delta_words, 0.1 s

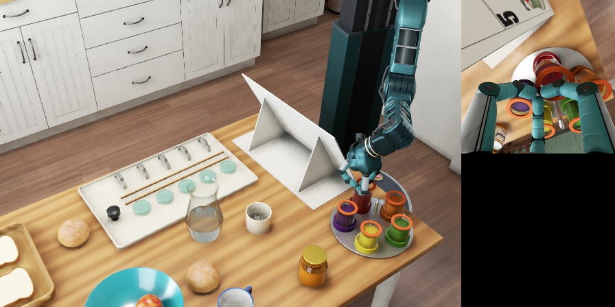R 377 1056 1082, 0 100 0, 86 0 -51, 8, tips 0 -11 136, 11 7 136, -10 6 136. Base. Camera 1155, 0 65 76, 100 0 0

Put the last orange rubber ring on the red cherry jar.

R down 2 near 1 tipaway 0 close 8t500502498i494497495m504500497 B500500500
